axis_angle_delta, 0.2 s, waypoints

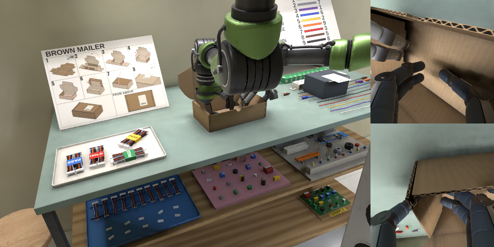R 465 -24 31, 40 5 -91, -3 100 4, 33, tips 0 -27 145, 12 25 147, -12 21 147. L 481 81 29, 10 -55 -83, -14 82 -56, 24, tips 0 20 145, 12 -21 146, -12 -21 147. Base. Camera -289 479 443, 84 -27 -47, -34 -94 -8

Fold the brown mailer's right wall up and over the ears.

right position: 0.1 -0.7 -0.3; gripper: 1.3; thumb: 0.0 1.4 -0.4; index: 0.0 -1.2 -0.3; middle: 0.0 -1.1 -0.3
left position: -0.2 -0.3 -0.6; rotation: 0.57 -0.13 0.81 0.4; gripper: 3.8; thumb: 0.0 1.4 0.3; index: 0.0 0.0 0.0; middle: 0.0 0.1 0.0
base: 0.0 0.0 0.0
